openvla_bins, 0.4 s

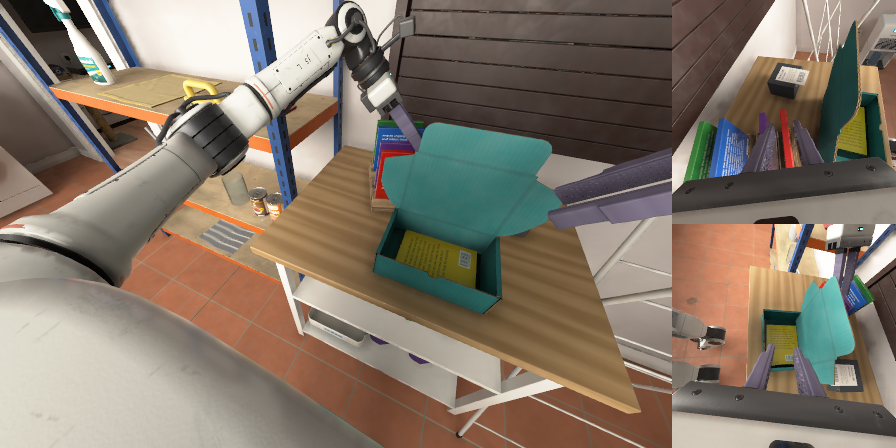R 283 -23 277, -38 24 89, 59 -68 44, 35. L 188 -193 526, 67 56 50, -7 71 -70, 34. Base. Camera 450, 0 -70 -72

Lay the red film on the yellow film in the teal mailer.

128 128 128 128 128 128 70 137 140 140 128 128 128 69 128 128 128
